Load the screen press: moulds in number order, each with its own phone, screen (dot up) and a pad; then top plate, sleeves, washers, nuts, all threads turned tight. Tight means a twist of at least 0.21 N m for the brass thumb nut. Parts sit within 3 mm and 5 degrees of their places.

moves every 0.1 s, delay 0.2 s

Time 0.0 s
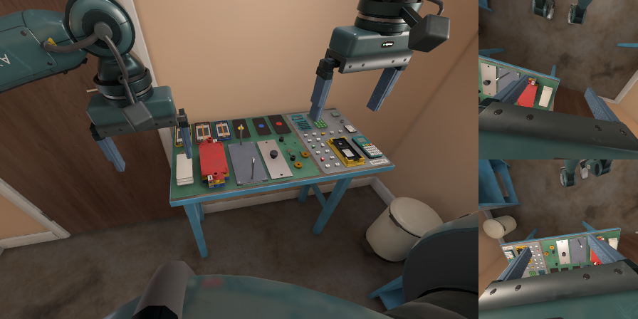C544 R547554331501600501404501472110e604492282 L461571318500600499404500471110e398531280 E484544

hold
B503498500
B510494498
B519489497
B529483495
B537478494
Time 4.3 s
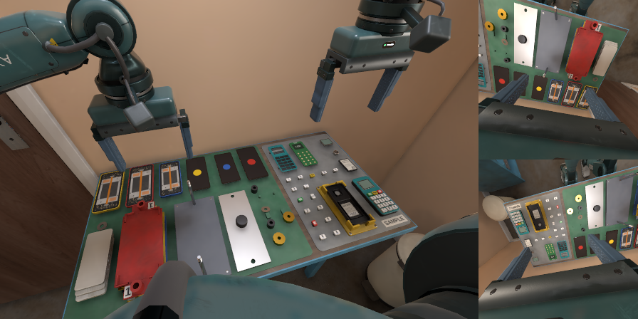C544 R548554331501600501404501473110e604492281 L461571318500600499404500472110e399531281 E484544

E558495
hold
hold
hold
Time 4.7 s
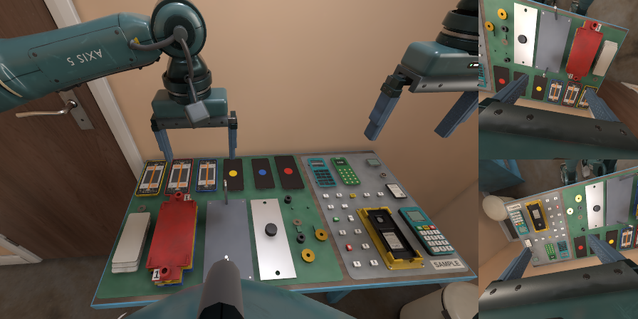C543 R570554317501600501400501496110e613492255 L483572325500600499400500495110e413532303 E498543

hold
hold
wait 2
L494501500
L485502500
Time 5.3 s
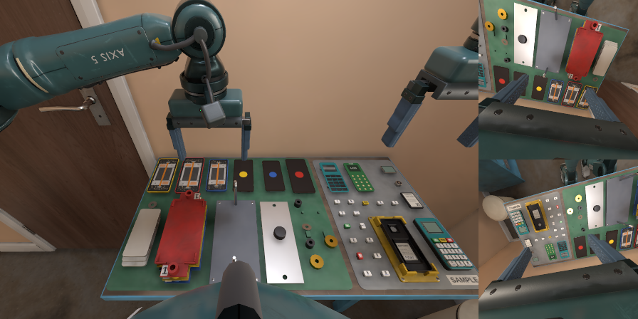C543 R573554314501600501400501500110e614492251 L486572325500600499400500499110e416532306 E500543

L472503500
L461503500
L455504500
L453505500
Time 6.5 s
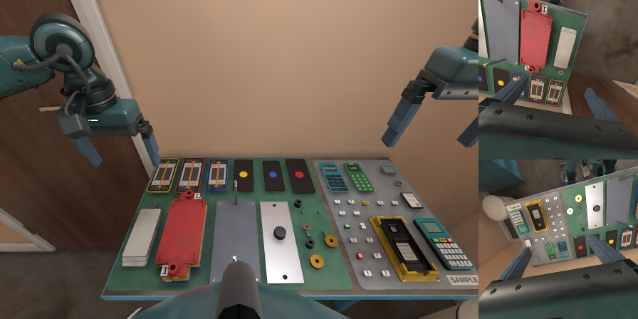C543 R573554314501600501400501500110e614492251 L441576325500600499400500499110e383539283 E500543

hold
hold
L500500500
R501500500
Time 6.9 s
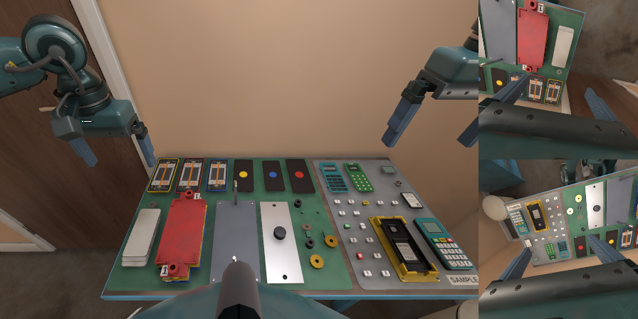C543 R573554314501600501400501500110e614492251 L440576325500600500400500500110e381539281 E500543

R505500499500502500500
R510499498501504501500
R514499497501505501500
R517500495501506501500
R520500493501508502500e511510482
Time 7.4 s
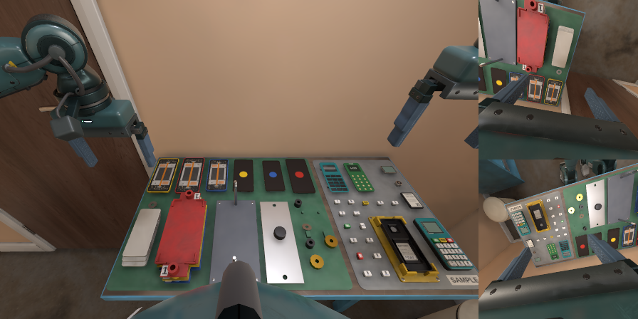C543 R576554314500600501400500503110e616493249 L440576325500600500400500500110e381539281 E500543

R523501492501509503500e512513480
R524504490501510503500e515519480
R524507489501510504500e516523480
R522510489500509505500
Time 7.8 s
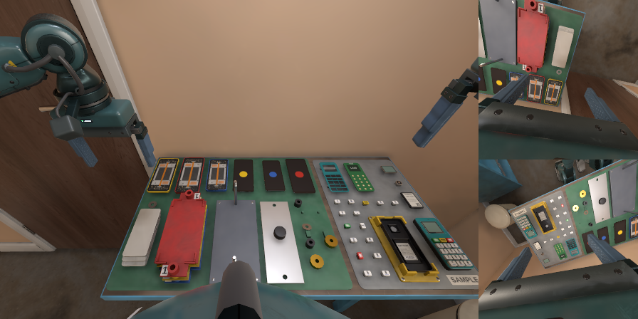C543 R586554311497600503401496516110e621498243 L440576325500600500400500500110e381539281 E500543

R518513489500509506500
R514516490499508506500
R509519492499506506500e514537492
R504521494498505507500e513541498
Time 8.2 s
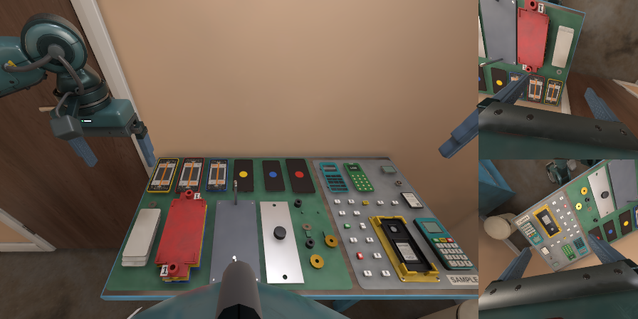C543 R594559306489599505405488530110e628510234 L440576325500600500400500500110e381539281 E500543

R497522497497503507500e511542504
R491522499497500506500e508540510
R485521502498498505500e506539516
R480519505498496504500
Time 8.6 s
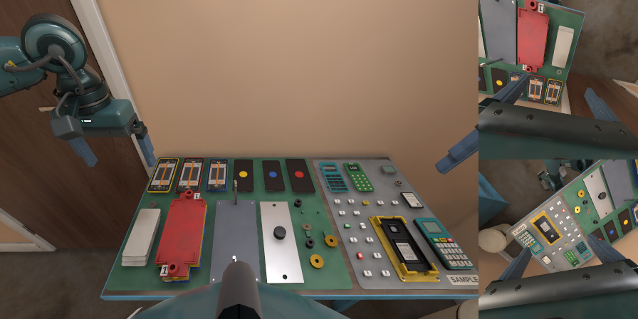C543 R595568303479598503409479536110e634527233 L440576325500600500400500500110e381539281 E500543

R477516507498494502500e501533527
R474513508498493500500
R472509509499492499500e494521535
R471507509500491497500e493508533
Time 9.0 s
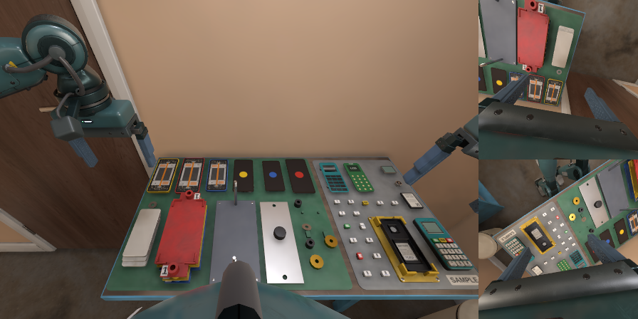C543 R586577306474596498408476531110e635544242 L440577325500600500400500500110e381539281 E500543

R472503509501491495500e492504533
R474501509501491494500e490504534
R477499508502492494500e488500532
R479498507503492493500e489497528
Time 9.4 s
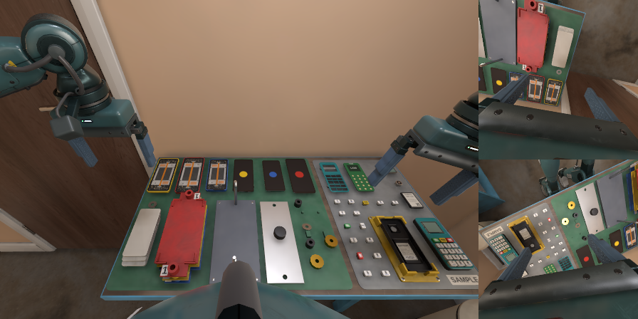C543 R574579310479598495404481518110e631550257 L440576325500600500400500500110e381539281 E500543

R481497506503493493500e488495527
R484497505502494493500e488493524 Le501497500
R488496505503495493500e489492520
R490496504503495494500e492492515
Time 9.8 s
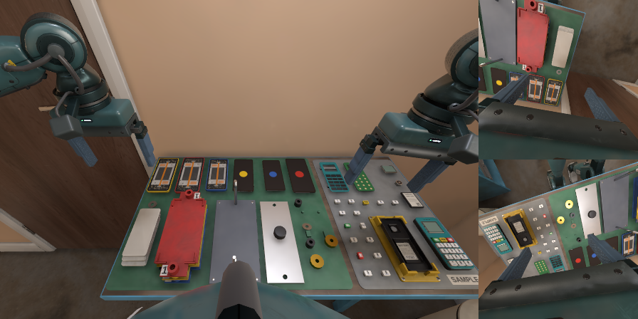C543 R565577313490599496401491507110e626549270 L440576325500600500400500500110e381538281 E500543

R493498502502496495500e494494511
R495498502501498497500e496495507
R497499501501499498500
hold
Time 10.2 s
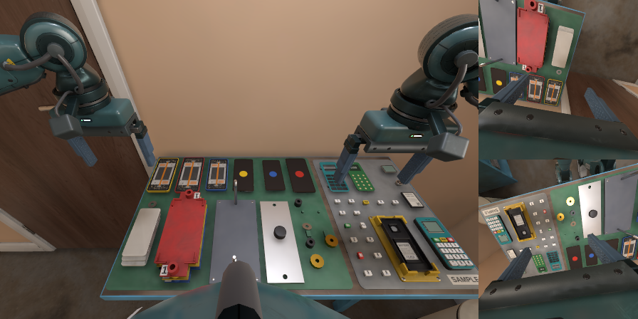C543 R561576314499600499400499500110e622545278 L440576325500600500400500500110e381538281 E500543

hold
hold
R499505506500500500467e500498501 L505506497500500500490
R497512515e498497504 L512514494
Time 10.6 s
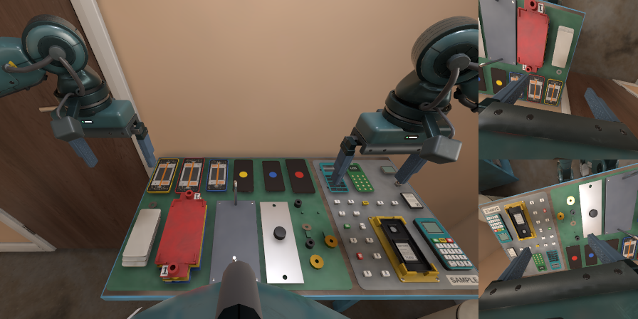C543 R560577314500600500400500499110e621546279 L440577325500600500400500500110e381538281 E500543

R494522527e492502511 L521526490
R492530536500501501500 L528535485
R492535540 L532541483499499500500
R492536542 L533541483
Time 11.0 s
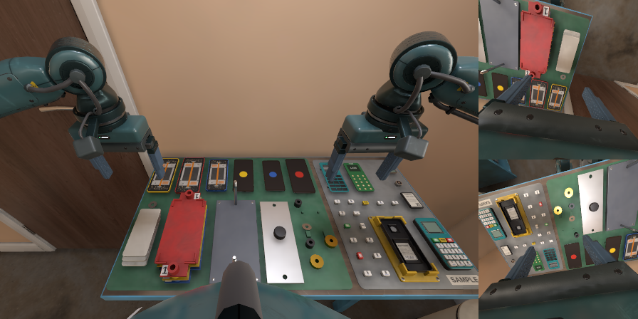C543 R558584323500600500400500499087e619545281 L447585321500600500400500499100e383540283 E500543

R491537542 L532541482
R491537543 L530538483
R491536543 L523529487
R491536542501501501500 L515519492
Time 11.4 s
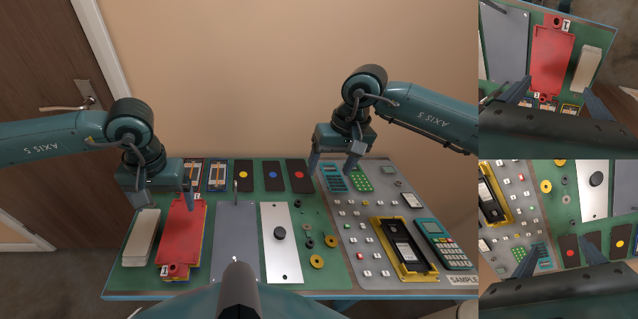C543 R555600340500600499400500500077e611551290 L460603314499600499400499498100e389548290 E500543

R491535542 L507509496
R491534539
R493526530
R496517520
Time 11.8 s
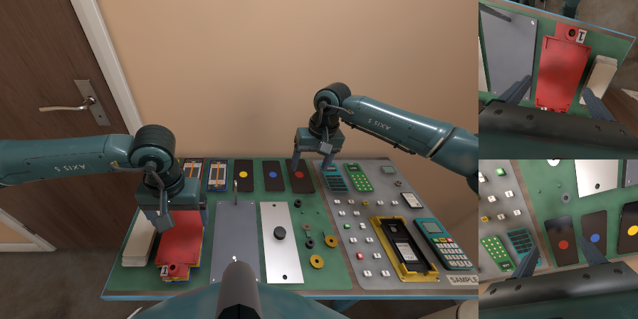C543 R551615358500600499400500500077e599557298 L466610311500600500400500498100e394553293 E500543

R498508510
hold
hold
hold
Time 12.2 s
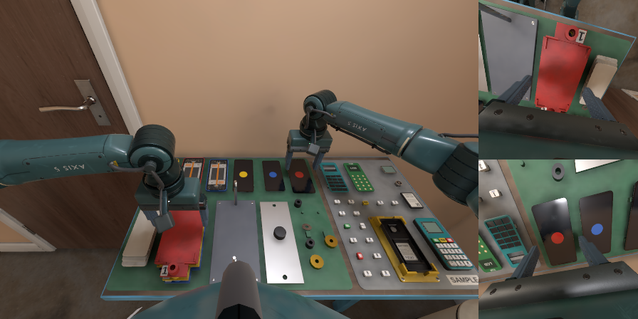C543 R550622365500600500400500500077e590560303 L466610311500600500400500498100e394553293 E500543

L500505500
L499510501
L499514501
L499516500
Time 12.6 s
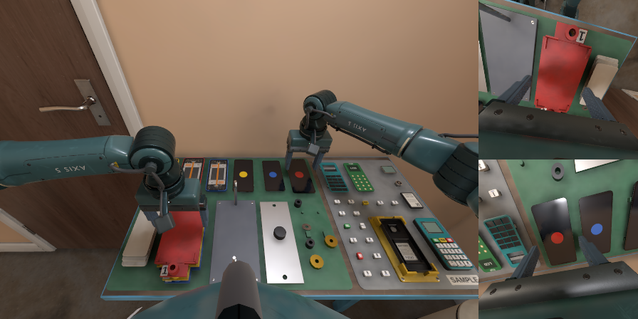C543 R550622365500600500400500500077e590560303 L466611311500600500400500498100e394553293 E500543

L500514500
L500509500
L500504501
hold
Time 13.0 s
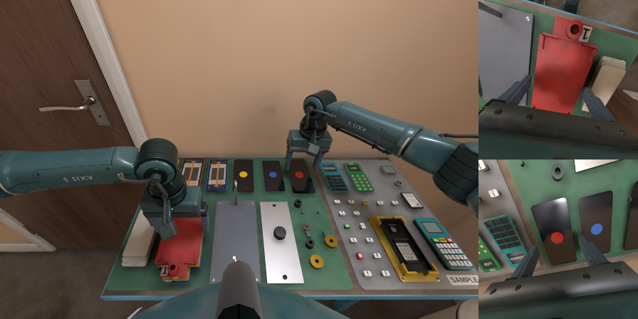C543 R550622365500600500400500500077e591560303 L466617311500600499400500498100e394556293 E500543

hold
L500500499500500500482
hold
hold
hold
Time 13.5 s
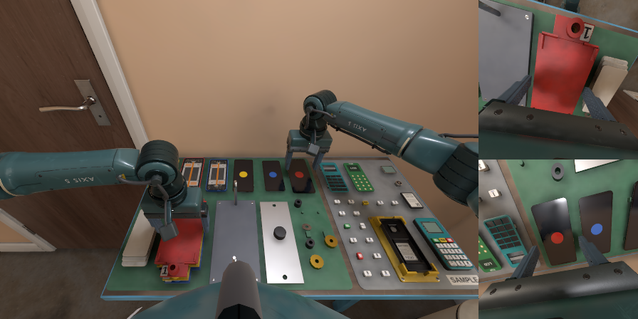C543 R550622365500600500400500500077e591560303 L466618311500600500400500498099e394557293 E500543

hold
hold
L501491500
L504481500
L516471501
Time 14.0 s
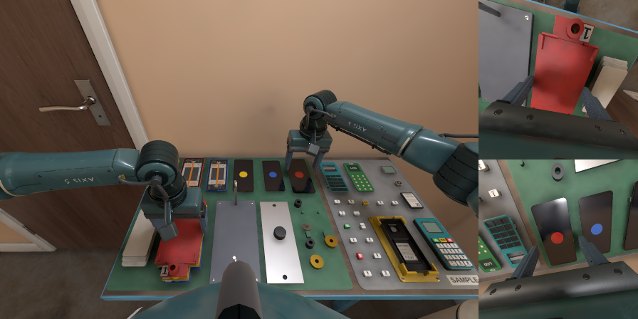C543 R550622365500600500400500500077e591560303 L466618311500600500400500498091e394557293 E500543

L530466501
L542470501e536486526
L549478500e546488527
L549482500e546491523
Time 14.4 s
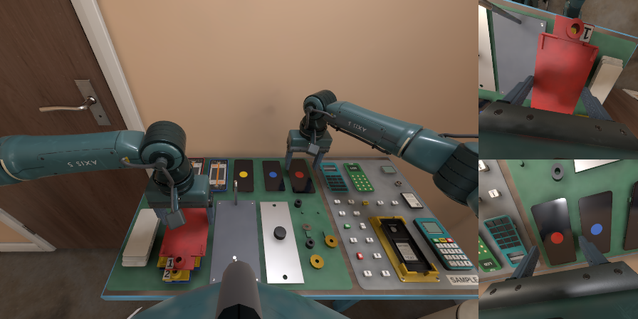C543 R550622365500600500400500500077e591560303 L473606312500600500400500498091e400552298 E500543

L543485500e542492517
L529494500
L515503500
L505505500
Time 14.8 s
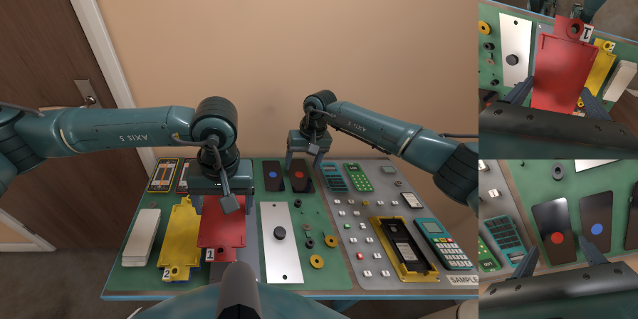C543 R550622365500600500400500500077e590560303 L493598312499600499400499498091e419548308 E500543

hold
hold
hold
hold
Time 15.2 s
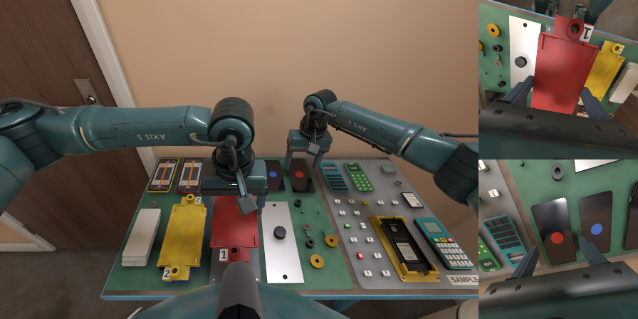C543 R550621365500600500400500500077e591560303 L497599312500600500400500498091e422548309 E500543

L500501500
L500502500
L500507500
L500511500
L500513500
L500511500
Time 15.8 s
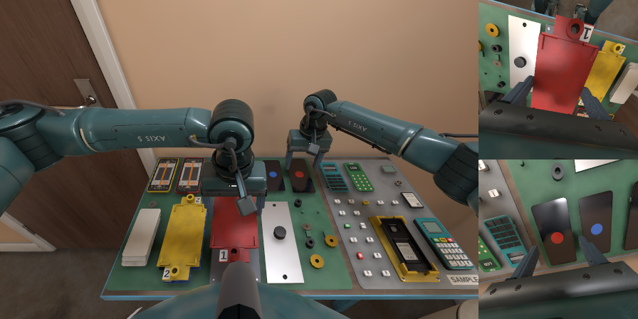C543 R550621365500600500400500500077e591560303 L497600312500600500400500499091e422549309 E500543

L500508499
L500505500
L500503500
hold
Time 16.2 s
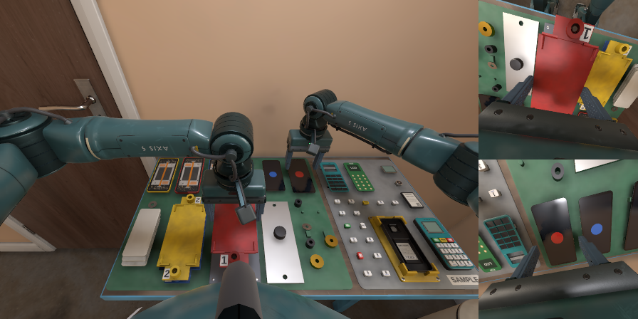C543 R550621365500600500400500500077e591560303 L497605312500600500400500498091e422551308 E500543

hold
hold
L500505500
L500513500
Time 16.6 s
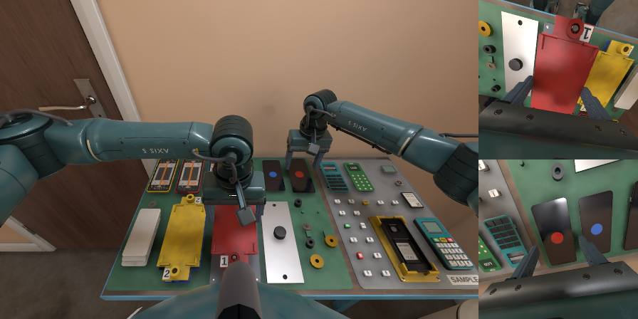C543 R550621365500600500400500500077e591560303 L497606312500600500400500498091e422552308 E500543

L500525500
L500534500
L500534500
L500527500
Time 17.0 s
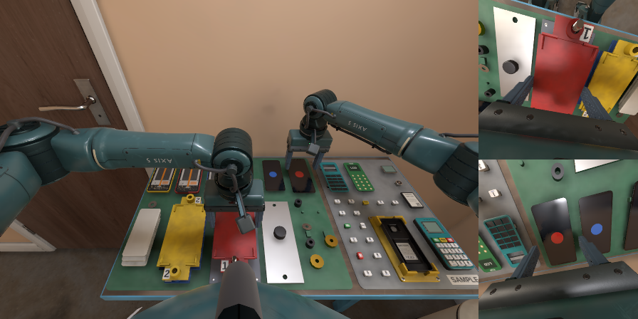C543 R550621365500600500400500500077e591560303 L497614312500600500400500498091e422555308 E500543

L500519499
L501512500
L500506500
L500502500500500500510
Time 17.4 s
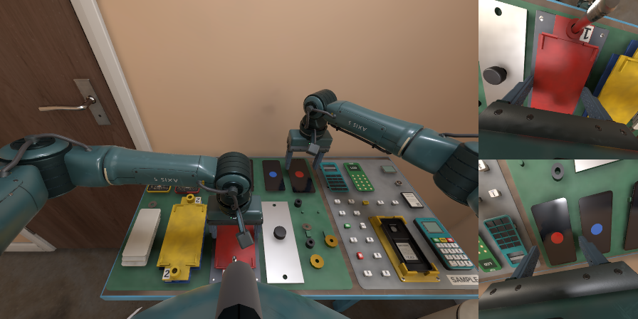C543 R550621365500600500400500500077e591560303 L497625312500600500400500498091e423561307 E500543

L500500499500500500509
hold
hold
hold
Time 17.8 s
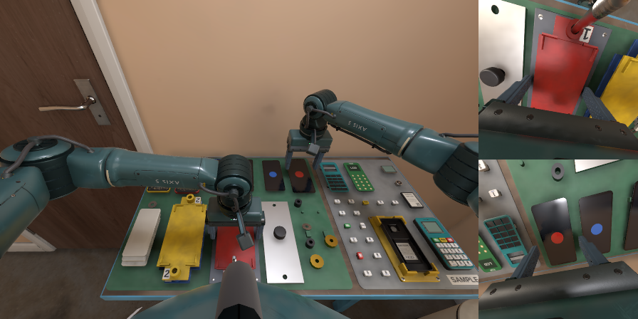C543 R550621365500600500400500500077e591560303 L497626312499600500400499498100e423562307 E500543

hold
L500492500
L499482501500500500481
L494470503
L487464505
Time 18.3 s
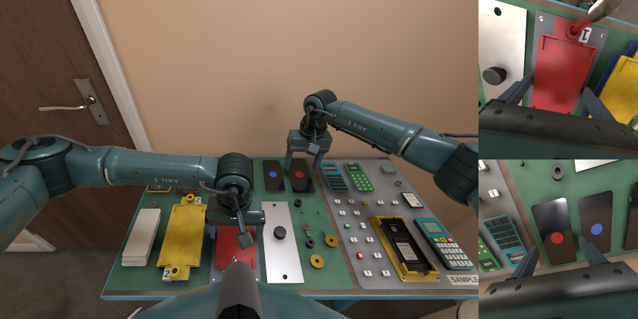C543 R550621365500600500400500500077e591560303 L497623312500600500400500498100e423561307 E500543

L480473507
L476487509
L474497511
L473500515
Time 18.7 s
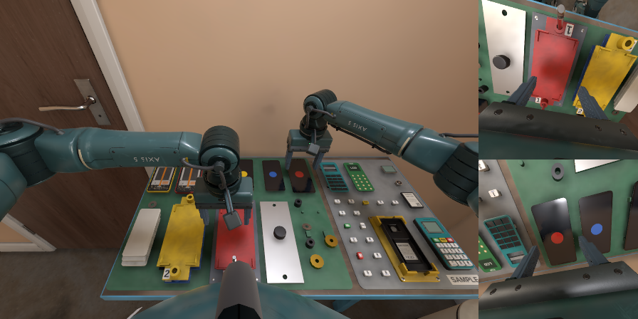C543 R550621365500600500400500500077e591560303 L490611314500600500400500498081e418554307 E500543

L471504527
L469507539
L472509547
L477509550
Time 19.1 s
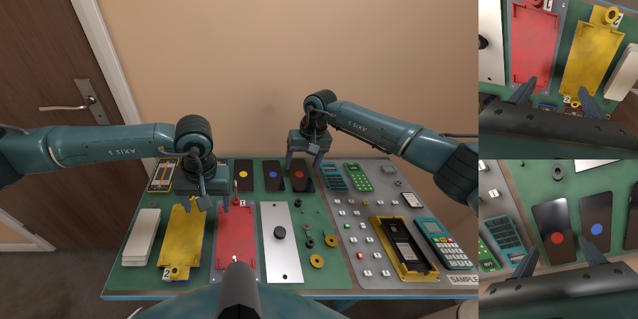C543 R550621365500600500400500500077e591560303 L478612323500600500400500498081e408553303 E500543

L479510550501500500500
L479510551
L479509550
L480509547
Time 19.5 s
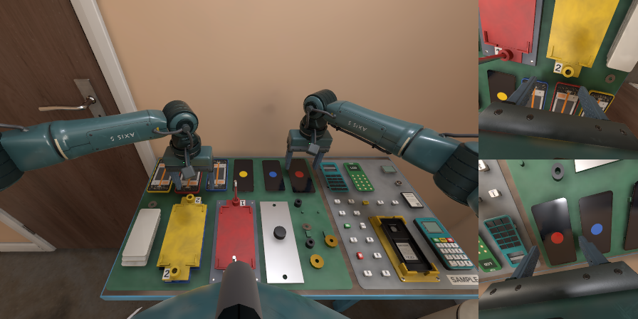C543 R550621365500600500400500500077e591560303 L467616344500600499400500498081e406554302 E500543

L485507536
L491504523
L496502511
L499501504
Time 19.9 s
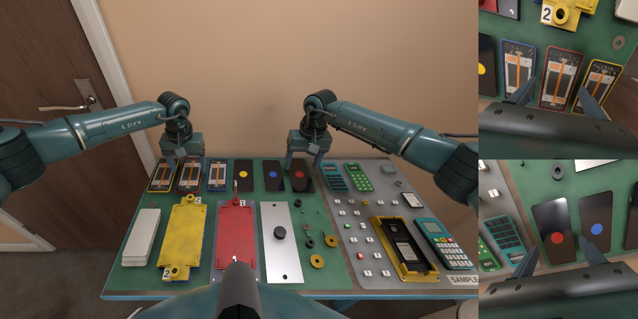C543 R550621365500600500400500500077e591560303 L460619362501600499400501498081e412555304 E500543

hold
hold
L502504499
L503508500
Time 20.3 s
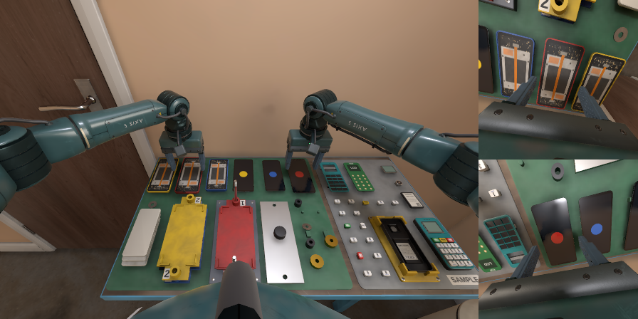C543 R550621365500600500400500500077e591560303 L459620364500600500400500498081e414555305 E500543

L503512500
L501514500
L500512499
L500508500
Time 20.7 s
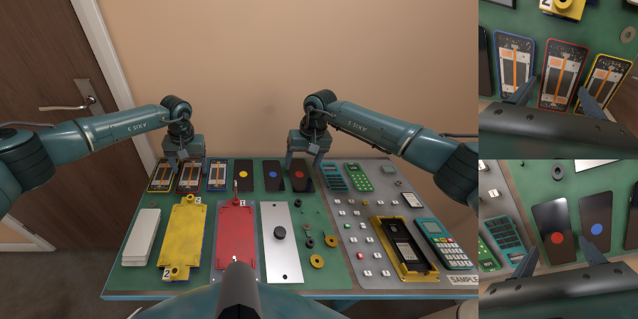C543 R550621365500600500400500500077e591560303 L460623364500600500400500498081e415556305 E500543

hold
hold
L500500500
L500500500500500500485
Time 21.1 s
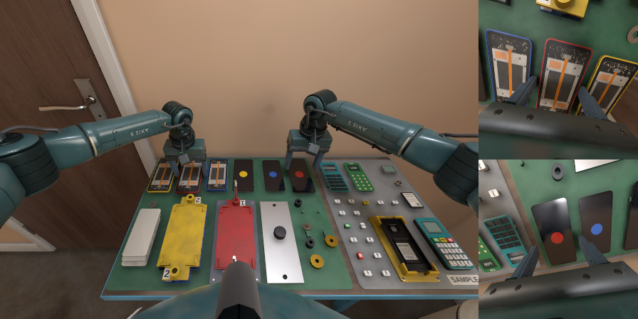C543 R550621365500600500400500500077e591560303 L460626364500600500400500498081e415558305 E500543

hold
hold
hold
hold
L500500500500500500492
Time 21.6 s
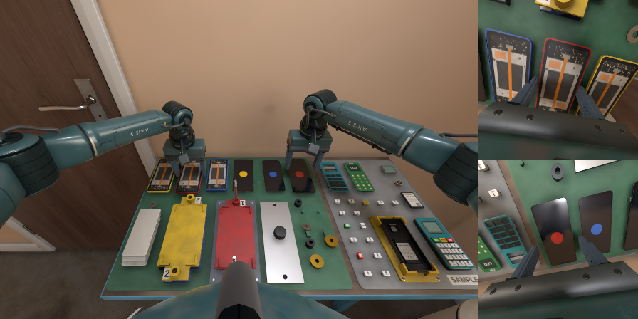C543 R550621365500600500400500500077e591560303 L460626364500600500400500498073e415558305 E500543

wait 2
L500493500
L500484498
L501472492
L501465483
L502471468
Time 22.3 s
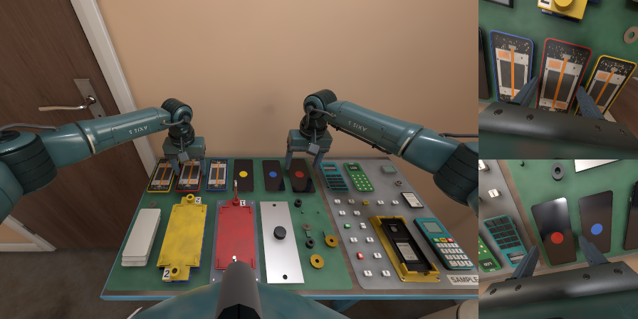C543 R550621365500600500400500500077e591560303 L460623363500600500400500498073e415557305 E500543

L502483457
L502493451
L503497449
L503500447
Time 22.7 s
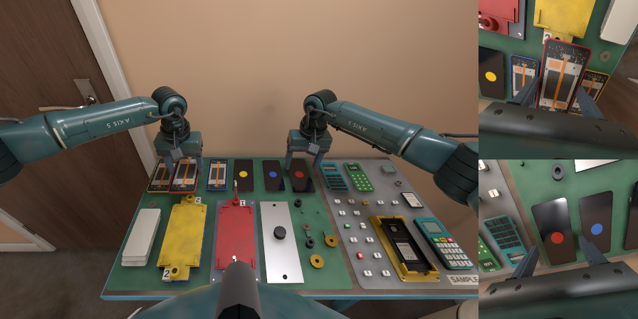C543 R550621365500600500400500500077e591560303 L461612351500600501400500498073e405552301 E500543

L504500448
L510502450
L518504453
L530505464e516504511
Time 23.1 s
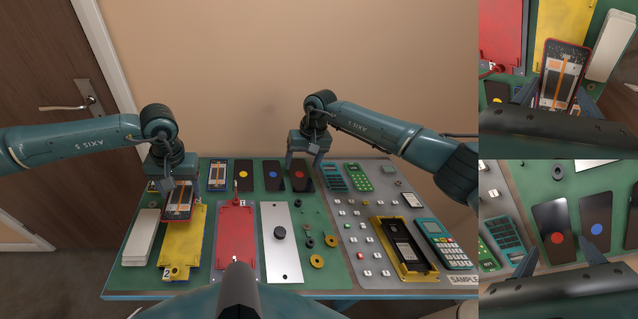C543 R550621365500600500400500500077e591560303 L462611329500600501400500498073e396552295 E500543

L541507475e530505520
L547508487
L549509495
L546509500500500499500
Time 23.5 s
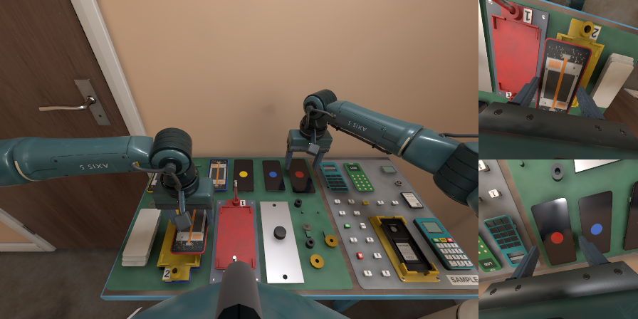C543 R550621365500600500400500500077e591560303 L474613313499600501400499498073e402554299 E500543

L540510500
L525511500
L511512500
L503508500
